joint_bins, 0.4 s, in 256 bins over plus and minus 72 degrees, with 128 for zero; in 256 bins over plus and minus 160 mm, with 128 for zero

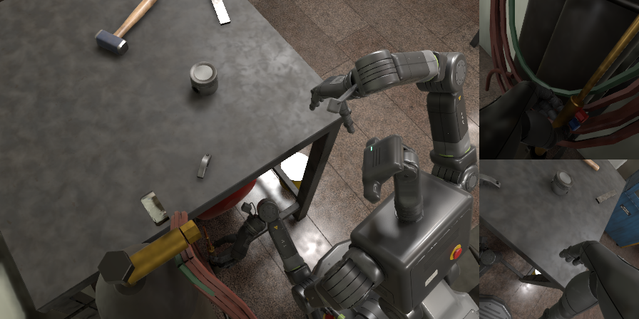R joints 169 7 -77 67 114 -115 69, 427 21 1102, -24 0 -97, 97 0 -24, 96, tips 15 -12 123, 21 106 124, 4 106 125, -13 107 122, -28 104 102. L joints 31 4 -11 114 -72 -112 138, 483 390 607, 55 70 -46, 77 -63 -3, 16, tips 15 -35 125, 23 -67 124, 3 -65 123, -12 -79 121, -28 -85 109. Torso joints 44. Camera 150 552 2019, 33 -28 -90, -66 -75 -1

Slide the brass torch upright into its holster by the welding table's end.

128 128 128 128 128 128 128 255 128 128 128 128 128 128 128 128 128 128 128 128 128 128 128 126 127 129 126 130 130 132 1 128 128 128 128 128 128 128 128 128 128 128 128 128 128 128 128
